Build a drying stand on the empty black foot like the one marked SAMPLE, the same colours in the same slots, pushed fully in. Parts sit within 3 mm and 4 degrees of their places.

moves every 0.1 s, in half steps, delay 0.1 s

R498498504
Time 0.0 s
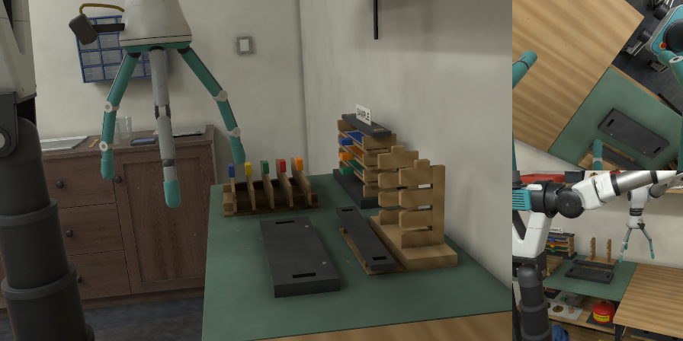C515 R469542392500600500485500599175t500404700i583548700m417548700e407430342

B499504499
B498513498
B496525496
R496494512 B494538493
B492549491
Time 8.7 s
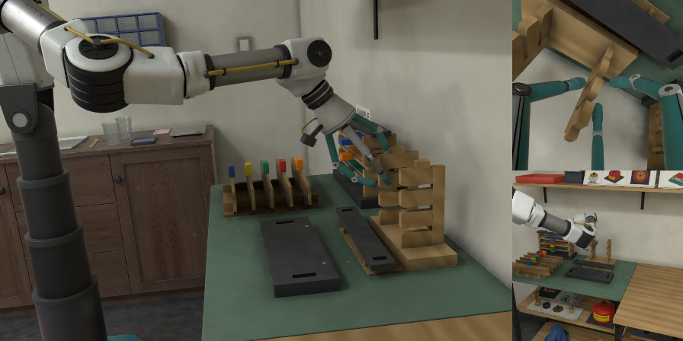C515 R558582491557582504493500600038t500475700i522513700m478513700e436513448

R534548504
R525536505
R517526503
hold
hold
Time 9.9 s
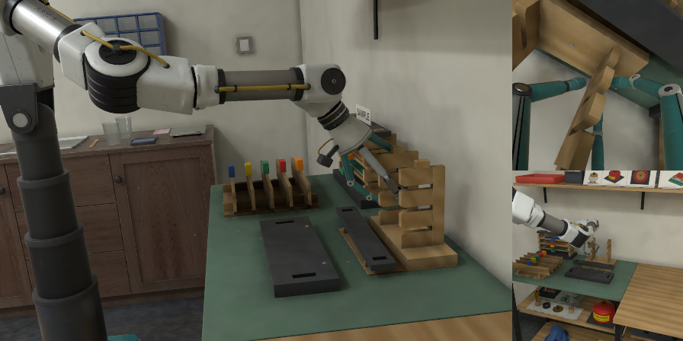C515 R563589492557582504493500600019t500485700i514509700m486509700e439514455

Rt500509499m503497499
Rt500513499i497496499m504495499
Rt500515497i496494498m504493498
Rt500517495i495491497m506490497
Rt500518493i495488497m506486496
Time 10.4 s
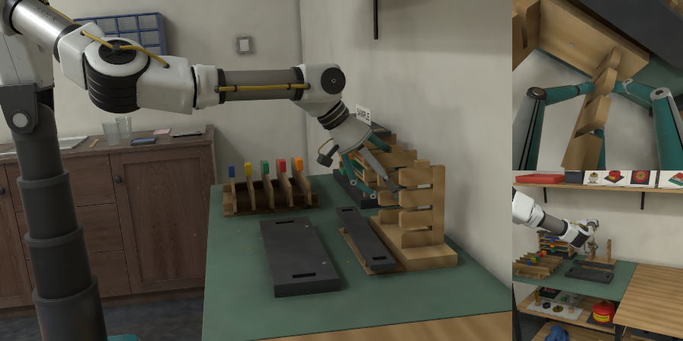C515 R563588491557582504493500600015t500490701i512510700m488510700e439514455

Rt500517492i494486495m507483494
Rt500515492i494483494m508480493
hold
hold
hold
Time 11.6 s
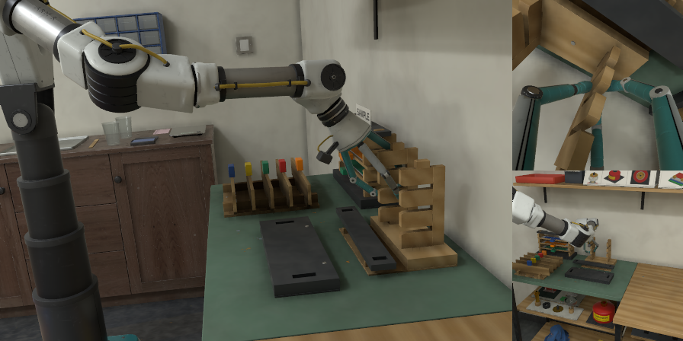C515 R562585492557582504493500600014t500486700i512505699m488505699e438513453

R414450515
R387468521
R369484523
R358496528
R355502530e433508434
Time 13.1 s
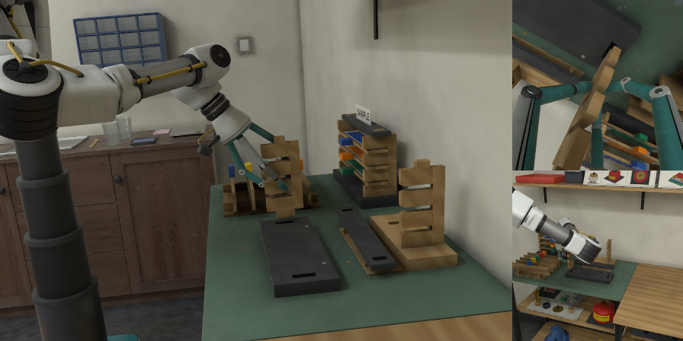C515 R504582504558582504493500600014t500486700i511505698m488505699e412518428

R497496502
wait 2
R499498503498502501500e506494498
R499502503497502502500
R499506503495504503500
R499508503493504504500
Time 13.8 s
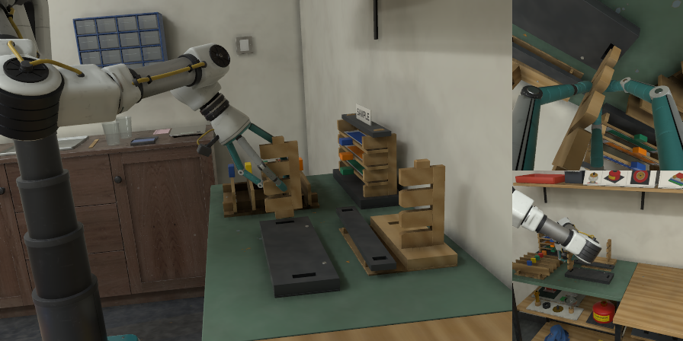C515 R504582504557582502494501600014t500486700i511505698m488505699e413518429

R499510503
R498510501
R497512502497502499500
R497512502
R497512502
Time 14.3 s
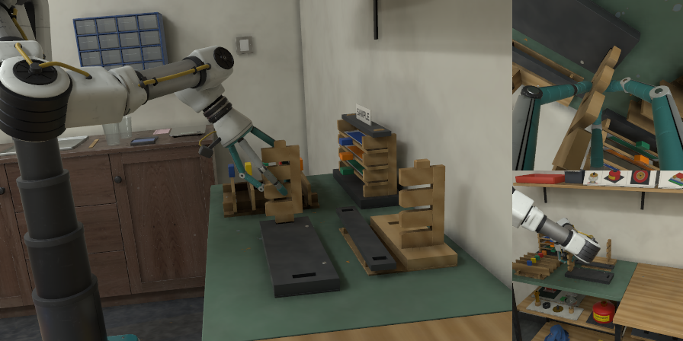C515 R504584504556583500496503600014t500486700i511505698m488505699e414520431

R497512502500500500500
R498512501
R498512501
R498510501
R497510502
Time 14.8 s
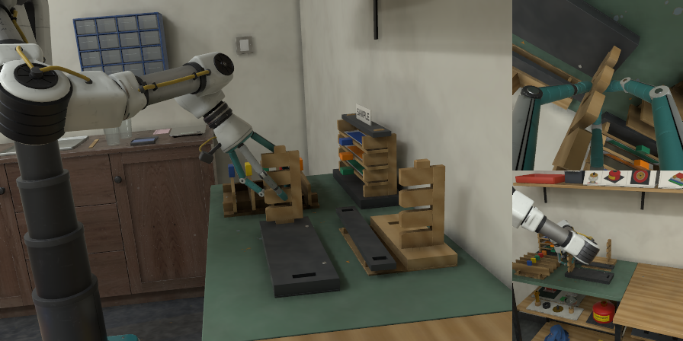C515 R504587504556583499496504600014t500486700i511505698m488505699e413521431

R497508502
R498506504
R499504503
hold
hold
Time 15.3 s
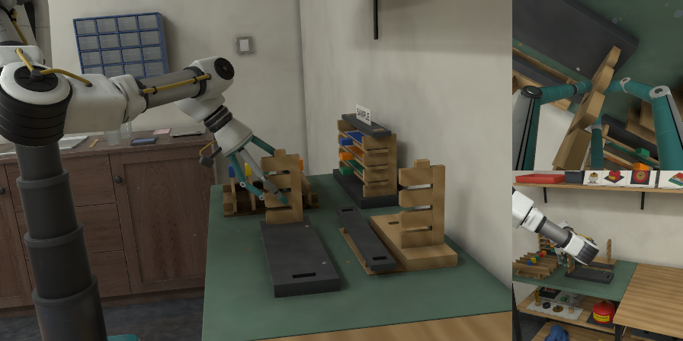C515 R504589504556583499496504600013t500486700i511505698m488505698e413521432

hold
Rt500503500i500501501m500501501
R497500502t500501500i500500501m500500501
Rt500499500i501500500m499500500
Rt500499499i502499499m498499499
Rt500498499i503500499m498500499
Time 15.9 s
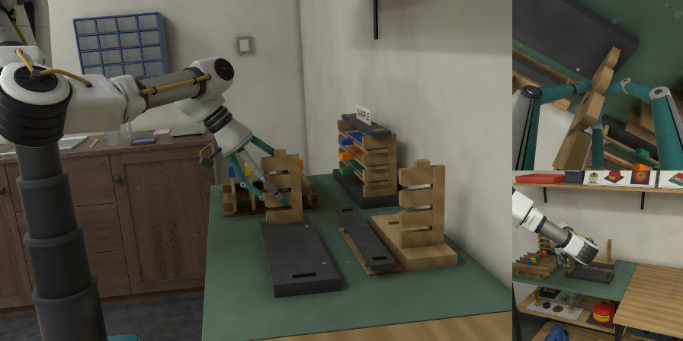C515 R504589504556583499496504600016t500483701i511506699m488506699e413521432

R496494501t500498500i503501500m497501500
R489484502t500491500i509505501m492505501
R481470500i509506501m492506501
R465448501i506505501
R452426500t500499499
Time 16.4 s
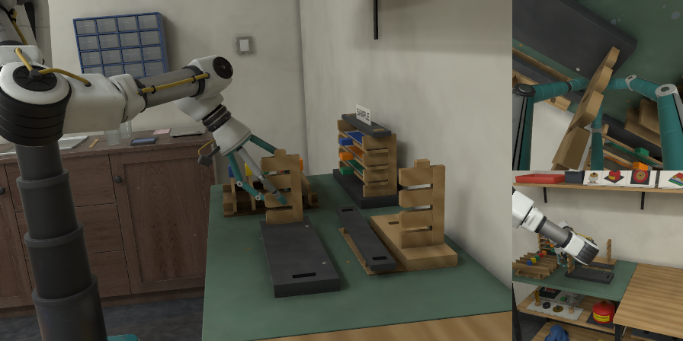C515 R503587504556583500496503600036t500474700i521511699m479511699e412520430

R447404499e496462464
R452390496e503454465
R475380490500500500500
R501380480
R536396464502498499500
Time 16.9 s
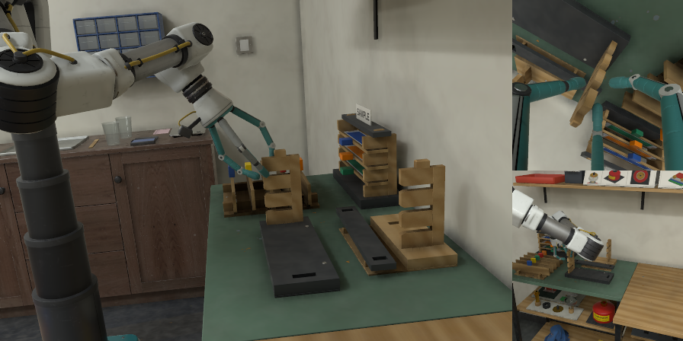C515 R495568503556583500496503600038t500474699i522512699m478512699e413512425

R566422447
R592458433504498499500
R610484423503498498500
R617508419503498498500
R620524417
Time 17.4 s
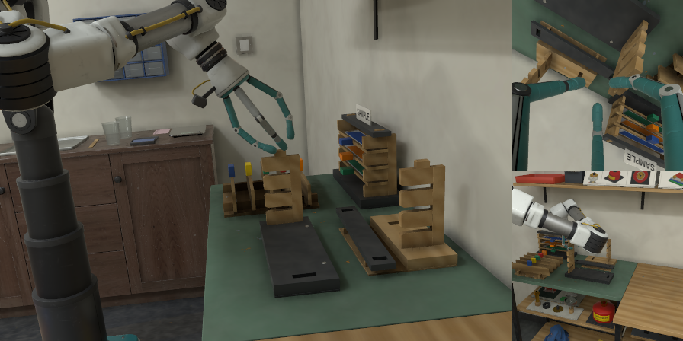C515 R512557490556583502494501600038t500474699i522512699m478512699e414506421

R620534417e512494504
R618540418
R618544418501498497500
R617546419
R612546419
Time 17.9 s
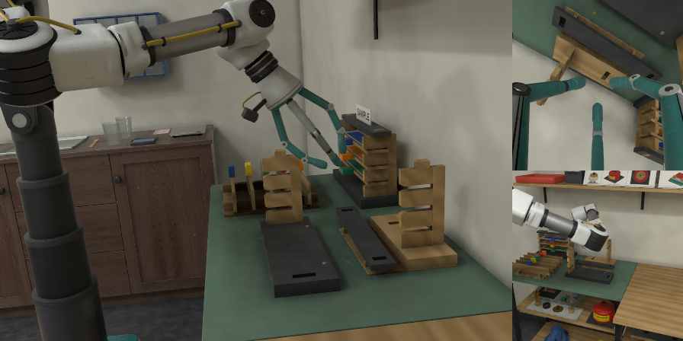C515 R534564475556583503493500600038t500474699i522512699m478512699e419506424

R604542425501500497500
R585534440
R562524457
R536512474
hold
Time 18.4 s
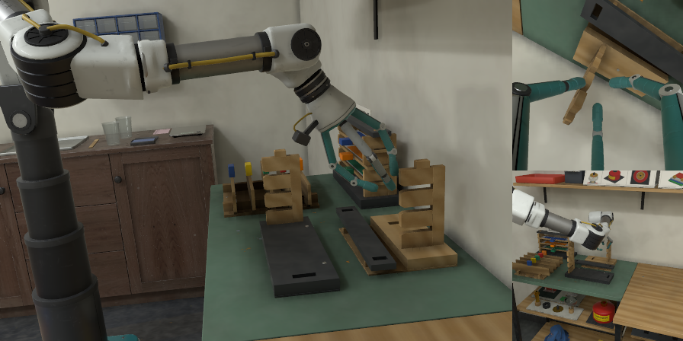C515 R552572461557582504493500600038t500474699i522512699m478512699e426508431

R503500498
hold
hold
hold
R502504503
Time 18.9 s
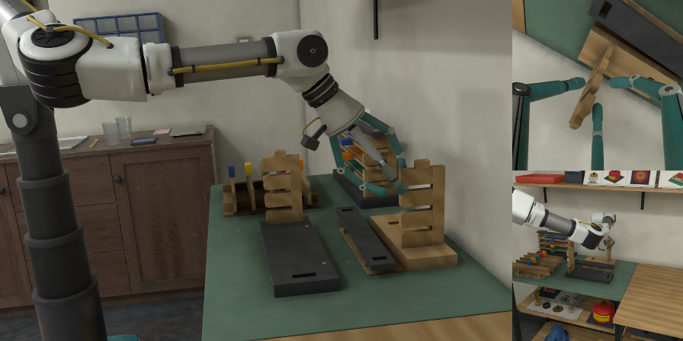C515 R553573461557582504493500600038t500474699i522512699m478512699e426508432

R510512505
R522528505
R532540508
R536550508
R538552506
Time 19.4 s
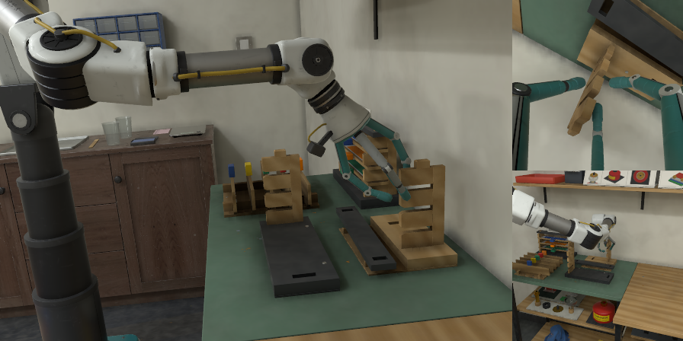C515 R558579461557582504493500600038t500474699i522512699m478512699e430510437

R535550506
R530544506
R525534505
R517524503
R509514503
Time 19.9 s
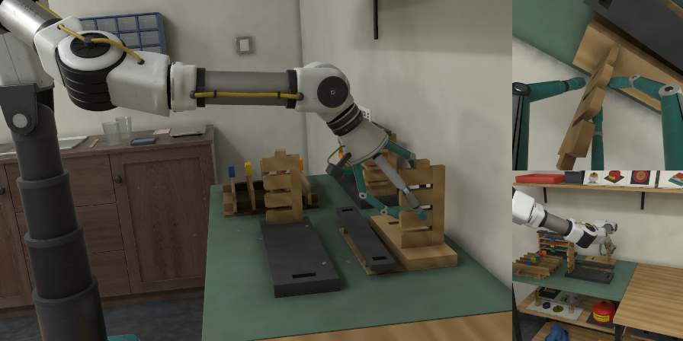C515 R564587462557582504493500600038t500474699i522512699m478512699e435511445

hold
hold
R497496502
hold
hold
Rt500512500i490494500m510494500
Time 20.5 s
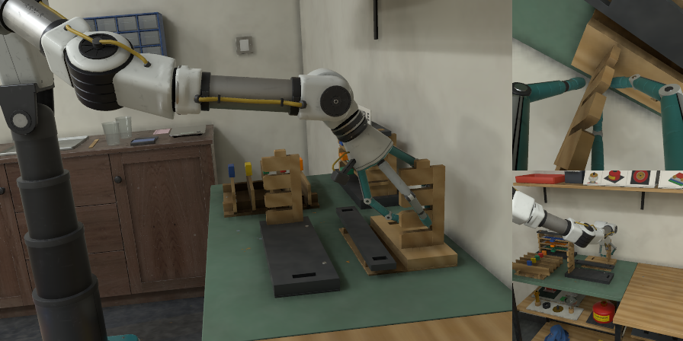C515 R565589462557582504493500600037t500474699i521512699m478512699e436512447

R497496502500498500500t500514501
Rt500514500
Rt500510500
Rt500513498i497498500m504497500
Rt500516497i496496500m505495499
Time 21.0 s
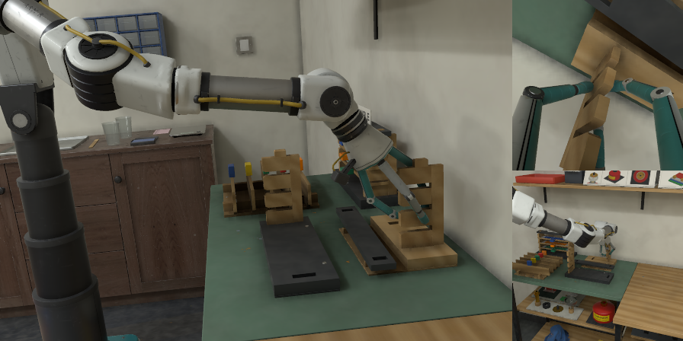C515 R565589462557582504493500600016t500489701i513509700m487510700e436512446

Rt500518495i495493499m507491498
Rt500518493i494489497m507486496
Rt500516492i493485495m508481494
Rt500513493i492482493m508478492
hold
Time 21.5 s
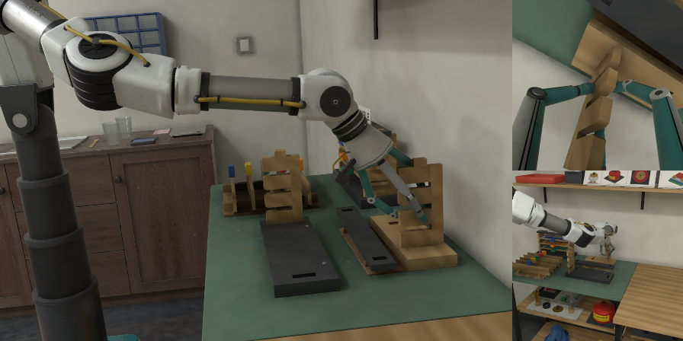C515 R565589462557582504492500600014t500487701i511506699m488506699e436512447

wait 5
R497494502
hold
hold
R498484504
R496474505
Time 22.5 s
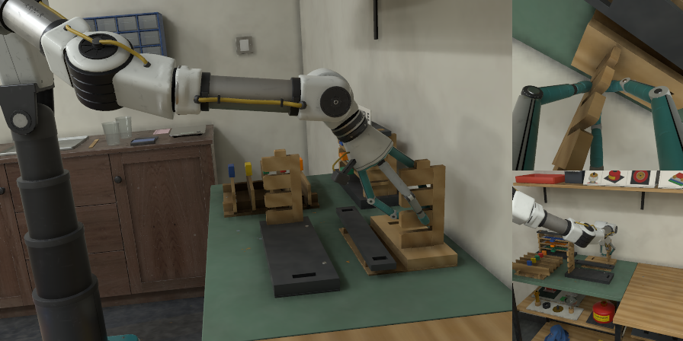C515 R565588462557582504492500600013t500485701i511505698m488505699e436512446

R487454502
R473442496
R445442486
R416452471
R390468460
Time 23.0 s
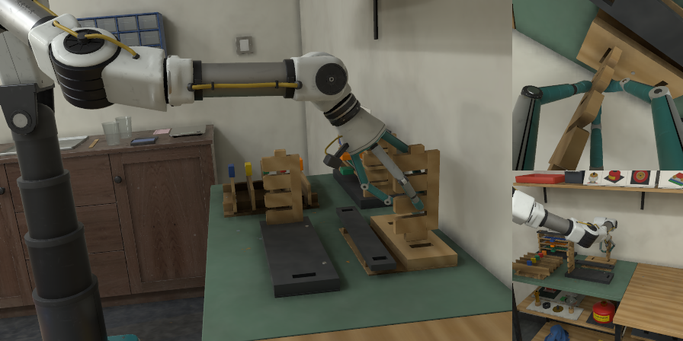C515 R559580460557582504493500600013t500485701i510505698m488504698e430510437

R374480453
R366492452
R363500451
R361506452
R363508451500500500500
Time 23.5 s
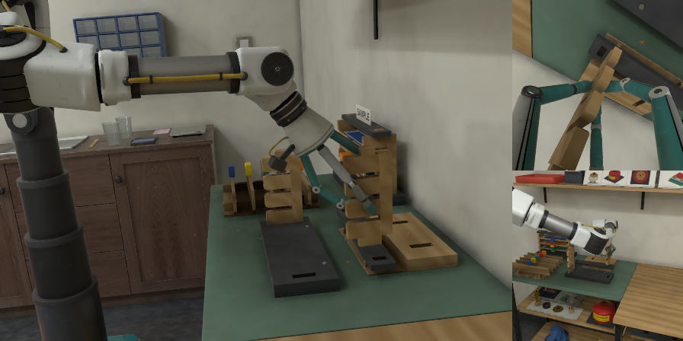C515 R534578450558582504493500600013t500485701i510505698m488504698e408506417

R367510453
R374512458
R397508467
R424506476501500502500
R454502487
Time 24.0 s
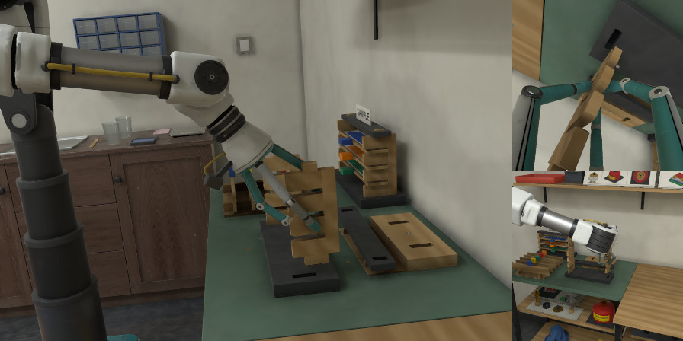C515 R511581442558581504493500600013t500485701i510505698m488504698e391495405

hold
hold
hold
hold
hold
hold
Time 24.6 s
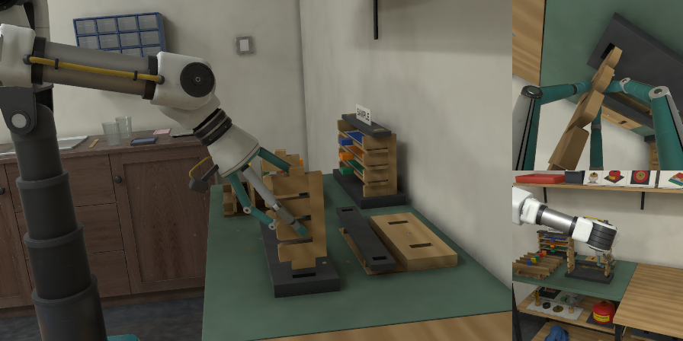C515 R509581441557582504493500600013t500485701i510505698m488504698e390493404

R498498501
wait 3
R498498504
R498500504497500499500
R499502506494500502500
R499506506489500502500
R502508506488502503500e515512509
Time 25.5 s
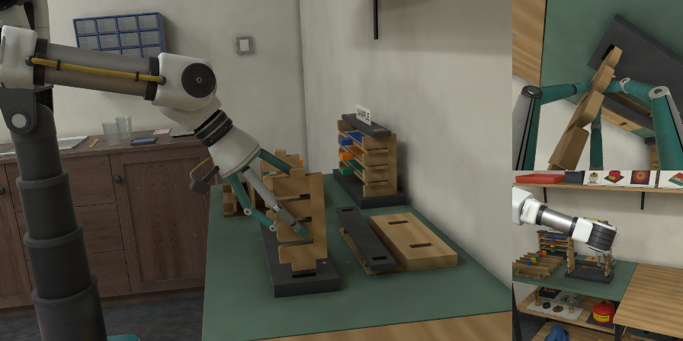C515 R509582441557582501493503600013t500485701i510505698m488504698e390494405

R501510504489502502500
R499510503
R498510504496500501500
R497510502
R497510502
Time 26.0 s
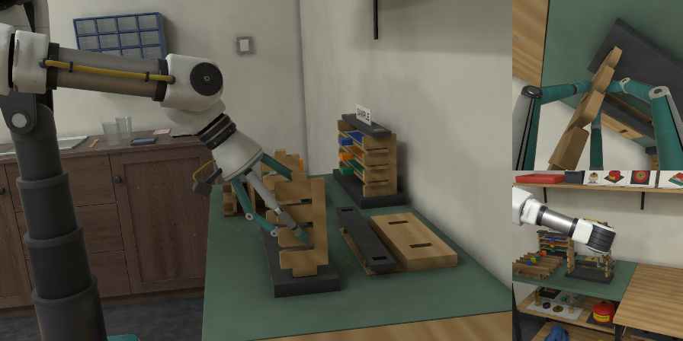C515 R509585441556583498494507600013t500485701i510505698m488504698e392496406

R497512502
R497512502
R498512504
R498510504
R498510504
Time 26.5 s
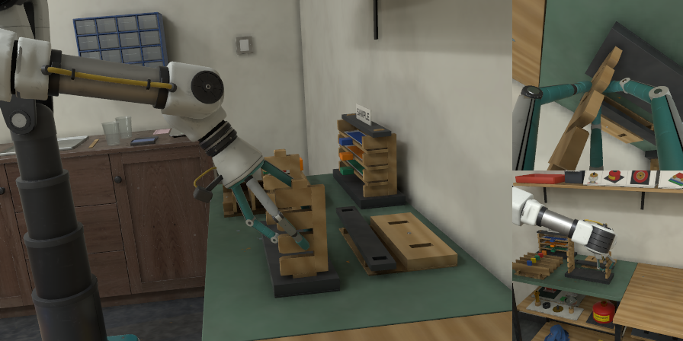C515 R509588441556583498494507600013t500485701i510505698m488504698e392497407

R497508502
R497506502
hold
hold
R499502503t500505499i501502501m500502501
Rt500502500i500501501m500501501
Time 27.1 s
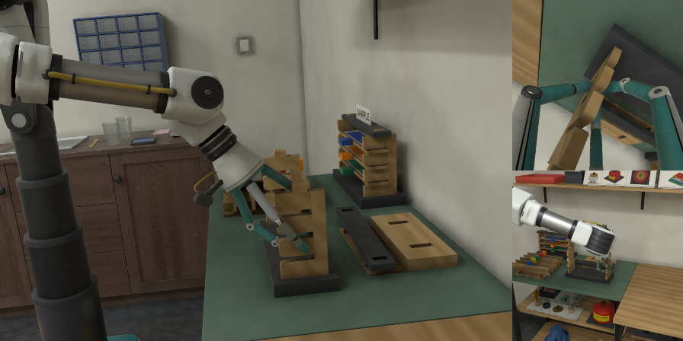C515 R509589441556583498494507600013t500485701i510505698m488504698e393498407

Rt500499500i501500500m499500500
Rt500498500
R497498502t500498499i502499499m498499499
Rt500498500i503501500m497501500
Rt500494499i507503500m494503500
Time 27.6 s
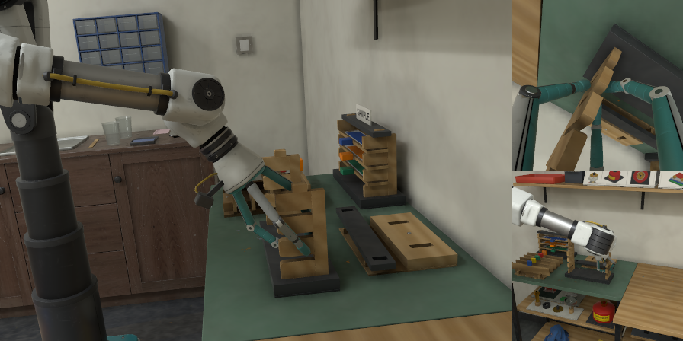C515 R509590441556583498494507600017t500482701i511506698m487505698e393498407

Rt500490499i511506501m490507501
Rt500488499i514509501m487509501
Rt500486500i516510501m485511501
Rt500486499i516510500m485510500
Rt500490500i510506500m491506500
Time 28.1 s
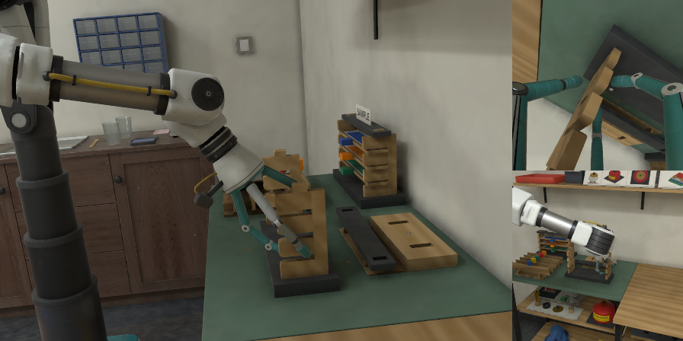C515 R509590441556583498494507600056t500465700i530517699m470517700e393498407

hold
Rt500499500
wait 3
R497496502
R495494503
R489484502
R481472503
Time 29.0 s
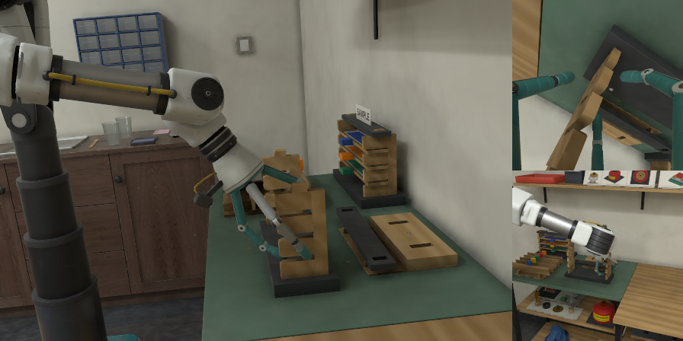C515 R509589441556583498494507600072t500458699i537521699m464521700e392498407

R466448503
R452426503
R447404503498498501500
R453392505497494502500
R478384507490484507500
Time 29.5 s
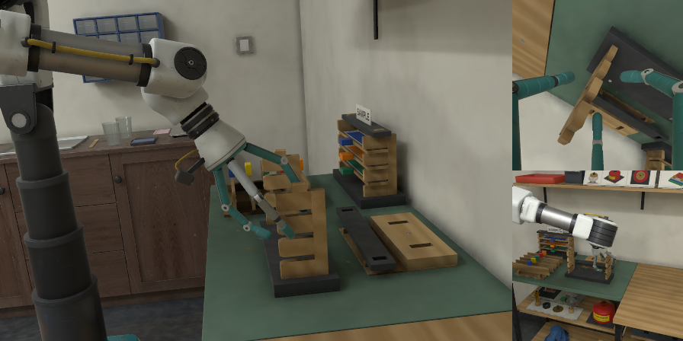C515 R501575441556583497493508599072t500458699i537521699m464521700e387485402

R508388512486474512500
R541410523478460517500
R565440537472448523500
R582480556470436527500
R590510572468430528500
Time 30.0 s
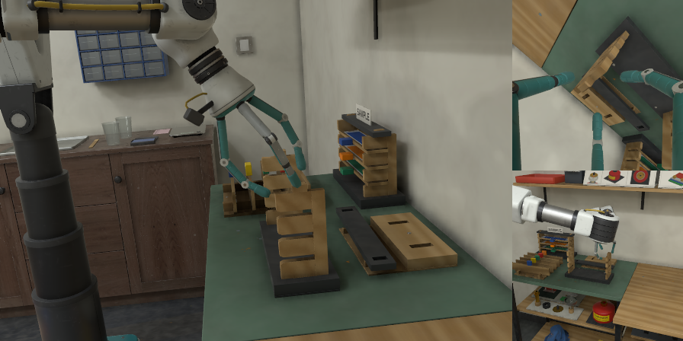C515 R510561447545589499461520590072t500458699i537521699m464521700e396489405

R594536585468424528500
R595552591470422527500
R593562594473420528500
R589568595475420528500
R579570592479420526500
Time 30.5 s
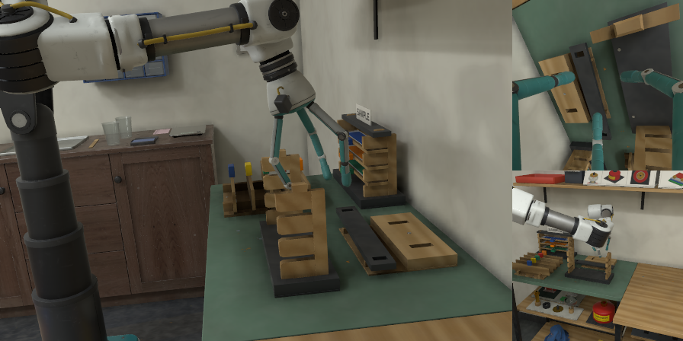C515 R527573464525597502418521553072t500458699i537521699m464521700e423502426

R571572587481418526500
R564572583485420524500
R556570578487424523500
R543558562489438519500
R531542547492454513500
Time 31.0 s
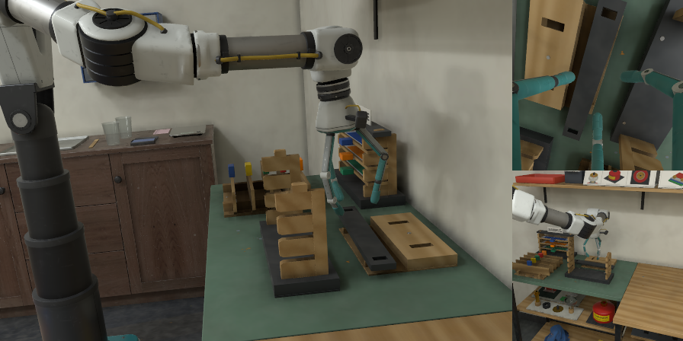C515 R539587478508600501400507505072t500458699i537521699m464521700e445502453

R515522526496472508500
hold
hold
hold
R498498504
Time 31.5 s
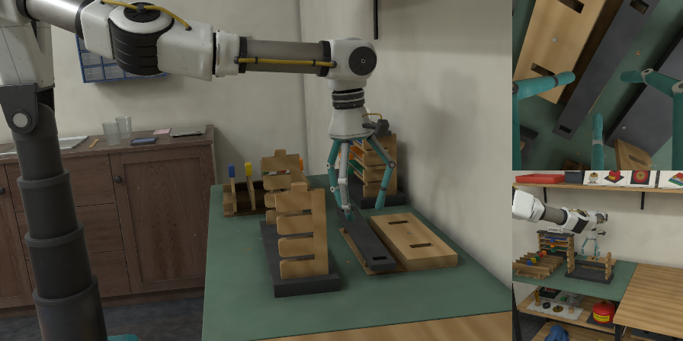C515 R540589480505600501400505496072t500458699i537521699m464521700e450501461

hold
hold
R496504501
R496514501
R496532501499500498500
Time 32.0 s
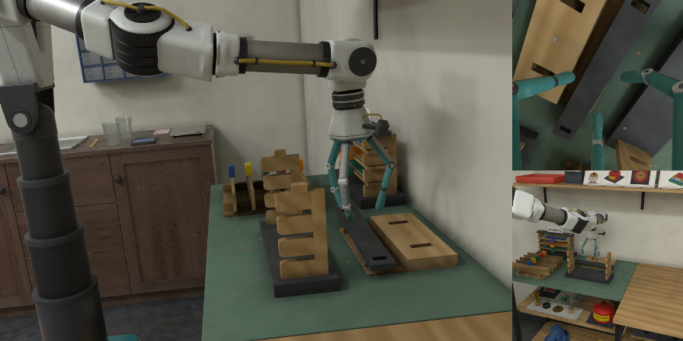C515 R540591480505600501400505496072t500458699i537521699m464521700e450501462

R494546502
R494554502
R493552500
R496542501
R497528502
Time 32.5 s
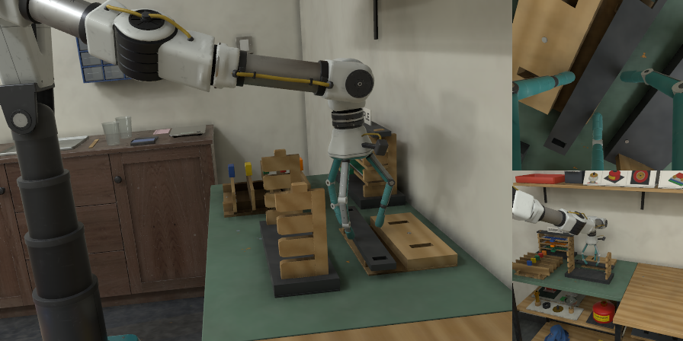C515 R540600480505600500400505496072t500458699i537521699m464521700e450504466

R497514502
hold
hold
hold
hold
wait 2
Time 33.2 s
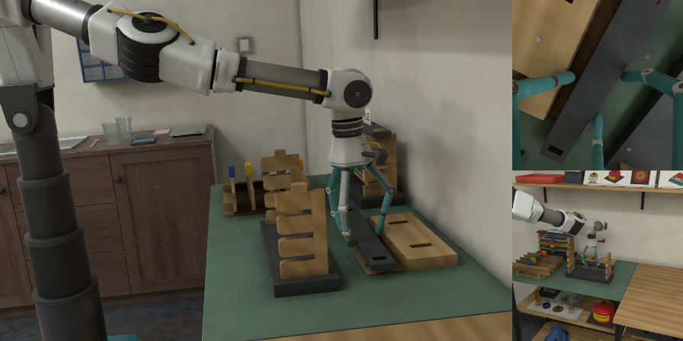C515 R540603480506600500400506496072t500458699i537521699m464521700e450504467

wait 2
Rt500518500i490495500m509495500
hold
Rm508496500
Rt500516498i493493500m509492499
Rt500522496i491488499m512488498
Rt500524495i488484498m513484497
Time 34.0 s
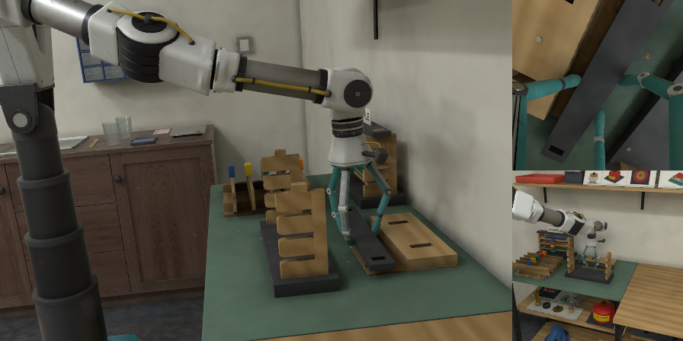C515 R540603480506600500400506496056t500468701i529520700m471520700e450504467

Rt500527493i487480497m513479496
Ri486476495m512476494
R496496501i487473493m511473493
hold
hold
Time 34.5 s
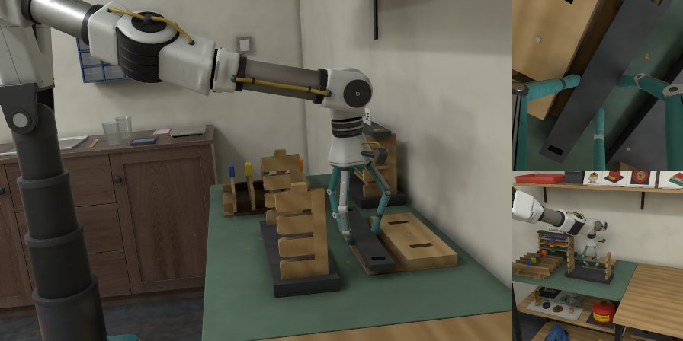C515 R540603480506600500400506496052t500466701i527516700m473516699e450504467

hold
R494488502
R491478501
R484452498499500498500
R477428494499500496500
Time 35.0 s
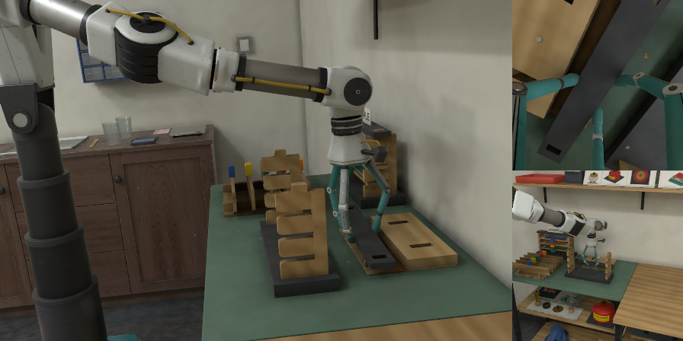C515 R539600480506600500400506496052t500465701i527516700m473515699e449504464

R468400488501500490500
R456384484502500484500
R446374480502498482500
R441370479502498482500
R435372478502498484500
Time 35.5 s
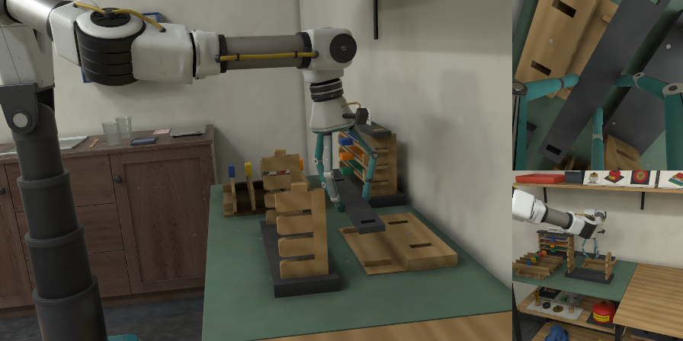C515 R532579477516599500401516495052t500465701i527516700m473515699e438502441

R433376477502498489500
R421390478501498494500
R408408477501498502500
R397436481500498507500
R395462485499498513500
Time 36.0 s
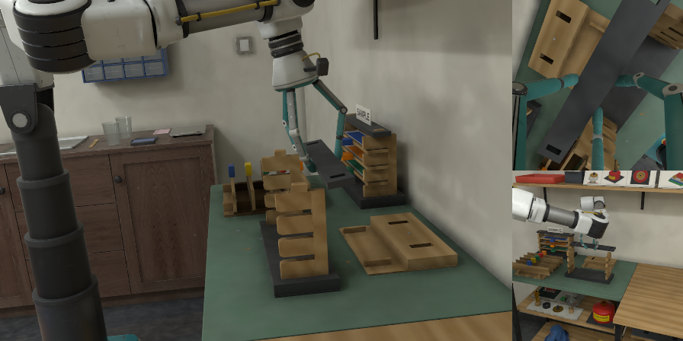C515 R517559472521598501402521494052t500465701i527516700m473515699e427495425

R409482493499498513500
R431492497499498513500
R457498500
hold
hold
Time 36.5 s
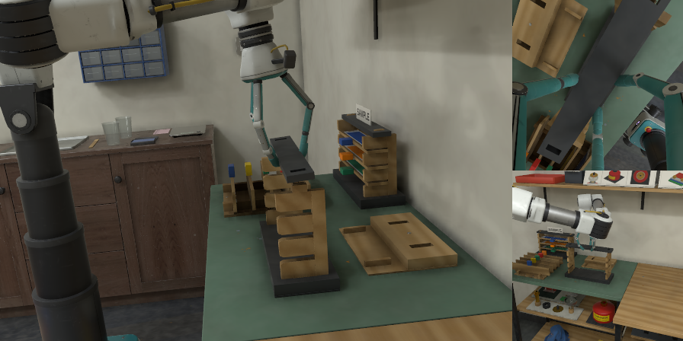C515 R504558471514599501401514493052t500465701i527516700m473515699e421493420

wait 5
R499496503
hold
hold
hold
hold
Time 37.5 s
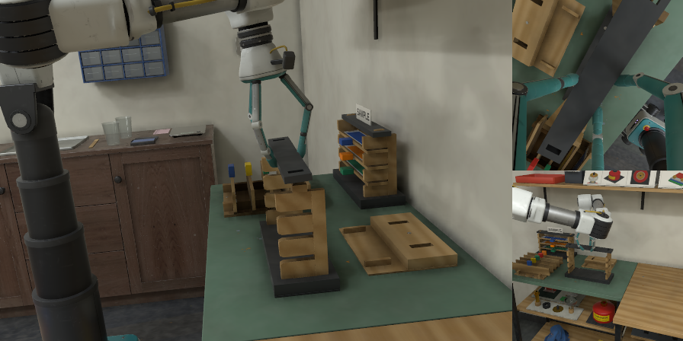C515 R504558471514599501401514493052t500465701i527516700m473515699e421493420

R498500504
R499502503499498498500
R499506503
R499508503
R499510503498498501500
R499510503498498504500
R499510503499498506500
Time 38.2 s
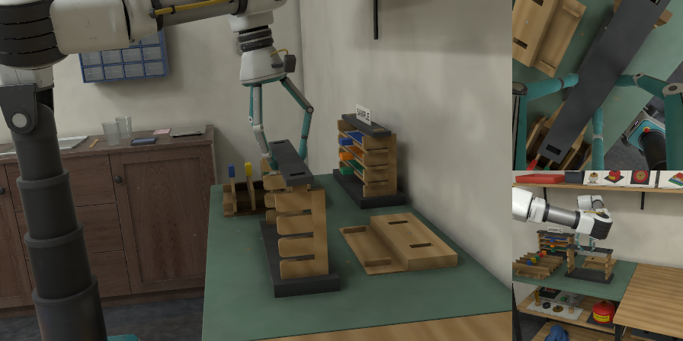C515 R504560471514599500401514492052t500465701i527516700m473515699e422494420

R499510503500500507500
R499510503500500507500
R499512503
R498510504
R497510502
